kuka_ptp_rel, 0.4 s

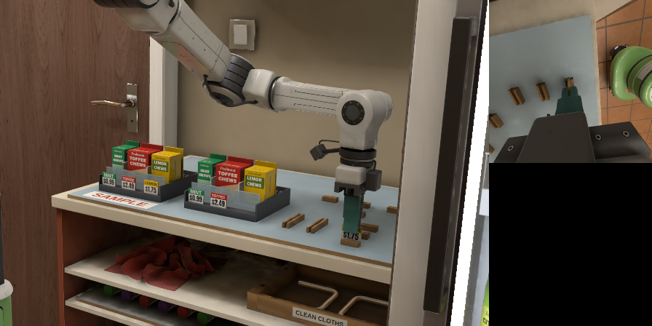R joints -2 58 95 95 -58 -89 -6, 581 -350 49, 0 0 -100, -100 0 0, 2. Torso joints 559. Base. Camera -579 -747 436, 85 47 -22, 49 -87 4

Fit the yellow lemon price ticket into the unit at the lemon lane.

PTP_REL {A1 -0.15, A2 1.18, A3 -1.35, A4 2.00, A5 -1.31, A6 -2.02, A7 -0.85}
GRIP(0.0)
